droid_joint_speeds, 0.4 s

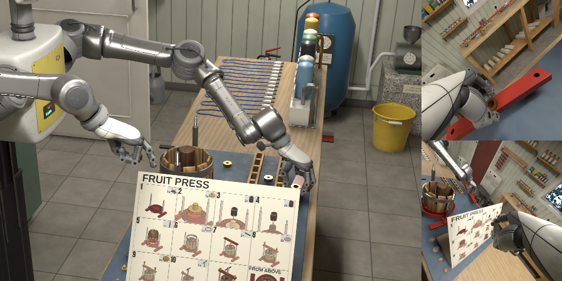R joints 36 121 -30 136 107 -40 16, 478 -398 370, 0 0 -100, 91 42 0, 0, tips 27 85 102, 31 118 131, 5 43 69, -11 41 63. L joints 80 28 -100 58 65 -35 58, 861 107 77, -1 1 -100, -98 17 1, 28, tips 15 -29 134, 26 -73 136, 6 -73 135, -11 -44 65. Torso joints 834. Base. Camera 898 -1660 1110, -15 88 -45, 98 18 2

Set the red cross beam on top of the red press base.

[-0.02, -0.02, 0.00, 0.00, -0.04, 0.00, 0.02, 1.00, 0.000, 0.000, 0.000, 0.000, 0.000, 0.000, 0.000, 0.000, 0.000, 0.000, 0.000, 0.000, 0.18, 0.32, 0.47, 0.40, 1.27, -0.12, -2.31, 0.88, 0.000, -0.001, -0.003, 0.000, 0.000, 0.000, 0.000, 0.000, 0.000, 0.000, -0.003, -0.007, 0.007, 0.000, 0.000, 0.000]
